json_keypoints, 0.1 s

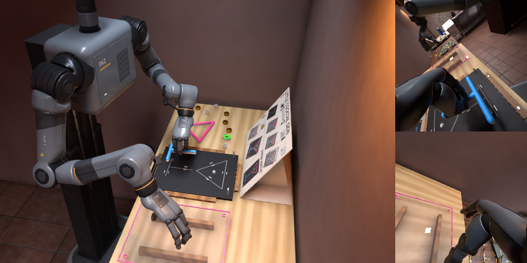R 481 -335 170, 0 1 -100, 97 -26 0, 96, tips 17 -13 122, 29 106 123, 6 107 125, -18 107 121. L 325 73 103, -1 0 -100, -23 97 0, 6, tips 17 -32 124, 24 -54 125, 6 -55 124, -14 -43 56. Base. Camera 798 -937 1006, -29 75 -59, 93 37 1
{"right": {"points": [481.3, -336.0, 289.5, 425.4, -319.6, 169.6, 537.5, -349.8, 169.4], "thumb": [16.9, -12.8, 121.9], "index": [29.1, 106.0, 123.5], "middle": [5.6, 107.1, 124.6], "ring": [-18.0, 106.9, 121.0]}, "left": {"points": [326.1, 73.2, 223.2, 322.2, 85.9, 103.2, 328.1, 60.6, 103.2], "thumb": [16.8, -32.0, 123.5], "index": [24.1, -54.3, 125.3], "middle": [5.6, -54.7, 124.5], "ring": [-13.6, -42.9, 55.9]}, "base": [0.0, 0.0, 0.000]}

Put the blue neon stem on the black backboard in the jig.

{"right": {"points": [481.1, -335.9, 290.1, 425.3, -319.5, 170.1, 537.4, -349.6, 170.0], "thumb": [16.8, -12.7, 121.9], "index": [29.1, 105.9, 123.5], "middle": [5.6, 107.0, 124.6], "ring": [-18.0, 106.8, 121.1]}, "left": {"points": [324.0, 60.6, 203.6, 321.1, 69.7, 83.6, 325.0, 50.1, 83.7], "thumb": [20.6, -58.2, 113.4], "index": [23.1, -38.7, 118.7], "middle": [5.6, -43.0, 118.4], "ring": [-13.5, -42.9, 55.8]}}
